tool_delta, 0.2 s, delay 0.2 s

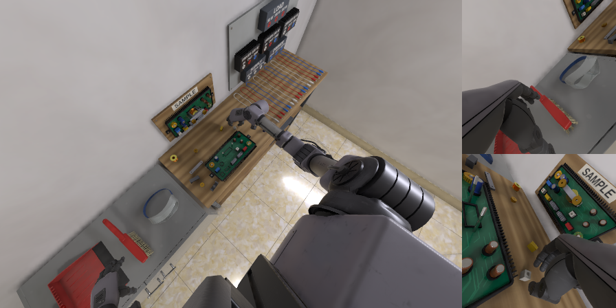R 26 802 505, -3 98 17, -99 -5 13, 27, tips 15 26 124, 22 68 126, 5 68 125, -11 40 66, -27 38 60. L -385 691 -212, -9 100 -1, 63 5 -78, 96, tips 15 12 123, 26 -105 124, 5 -106 125, -16 -106 122, -40 -102 103. Base. Camera 1666, 0 93 36, 100 0 0

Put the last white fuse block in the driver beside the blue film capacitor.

R506500522500500499486t500506501i499490500m500491500r500500500l500500499 L500500500 B500500500
